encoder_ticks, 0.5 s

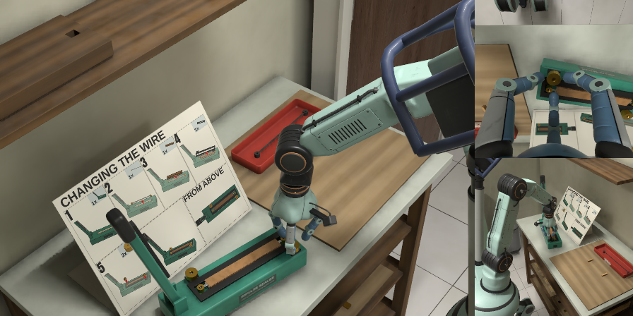R joints -27 4 115 -6 50 -29, 346 176 105, 0 1 -100, 51 86 1, 36, tips 0 -26 147, 23 13 146, -23 13 146. Torso joints 151. Base. Camera -242 953 1214, 51 -54 -67, -75 -66 -4
1743,2099,3360,1979,2617,1719,36,0,-26,147,23,13,146,-23,13,146,151,0,0,2048

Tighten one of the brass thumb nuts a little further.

1745,2117,3376,1976,2583,1721,37,0,-26,147,23,12,146,-23,13,146,151,0,0,2048
